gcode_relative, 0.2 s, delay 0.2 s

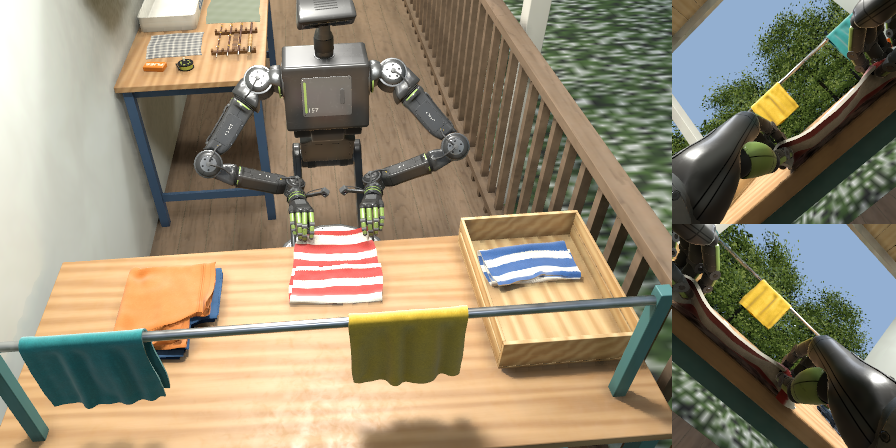R 454 -87 821, 80 4 -59, 58 18 80, 0, tips 18 55 120, 20 70 124, 2 53 126, -12 58 122, -28 60 109. L 452 100 822, 80 -5 -59, -58 18 -80, 0, tips 20 -55 122, 20 -68 125, 4 -46 125, -13 -52 121, -27 -54 110. Base. Camera 1867 -48 2119, -75 3 -66, 6 100 -3

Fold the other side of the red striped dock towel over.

T1 G91 G1 X11.1 Y0.1 Z17.2 A-0.1 B2.4 C0.0 S0.0
T2 G91 G1 X11.8 Y-0.1 Z18.2 A0.0 B2.4 C0.0 S0.0
